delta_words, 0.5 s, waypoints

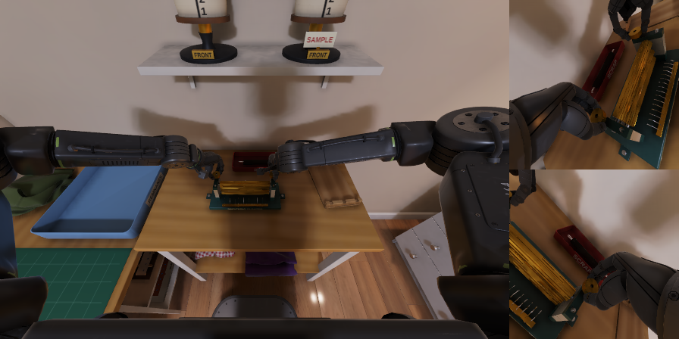R 67 470 386, 0 100 0, -13 0 99, 19, tips 11 23 104, 19 54 105, 6 54 105, -9 36 47, -18 35 43. L -139 470 386, -1 100 0, -53 -1 -85, 18, tips 13 -23 104, 20 -55 106, 5 -53 105, -9 -36 47, -18 -35 43. Base. Head 0 49. Camera 587, 0 75 66, 100 0 0

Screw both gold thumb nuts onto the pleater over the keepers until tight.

R left 2 away 1 cw 30 close 19t509525490i498486495m498486494r500500500l500500500 L left 1 down 1 away 1 cw 29 tipright 1 close 18t498473489i498519493m500514495r500500500l500500500 B500500500 E501500
